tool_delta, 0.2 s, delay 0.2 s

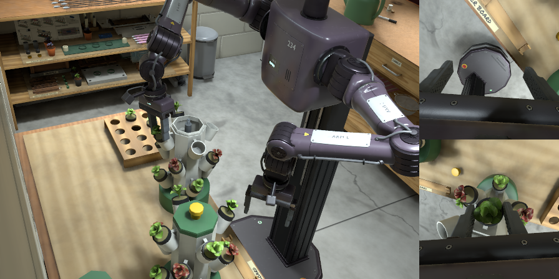R -83 821 1059, 13 98 -14, -68 19 70, 43. L 240 950 874, 0 100 0, -94 0 34, 110. Base. Camera 1138, 5 62 78, 100 -8 0

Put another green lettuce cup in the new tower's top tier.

R500501499500500500512 L500500500 B500500500
